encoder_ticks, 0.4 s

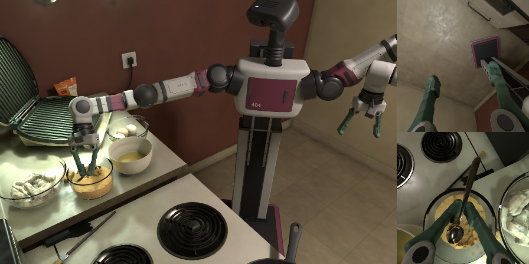R joints 43 72 24 -103 83 -54, 498 -588 141, 50 16 -85, 11 -99 -11, 6. L joints 5 130 126 -53 72 -150, 271 287 234, 0 0 -100, 0 -100 0, 100. Torso joints 735. Camera 1183 -135 775, -83 -11 -54, -14 99 1
2535,2862,2317,878,2991,1437,6,2111,3531,3480,1448,2870,336,100,735

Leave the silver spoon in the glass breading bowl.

2548,2845,2313,814,2971,1457,30,2112,3530,3481,1448,2872,337,100,735
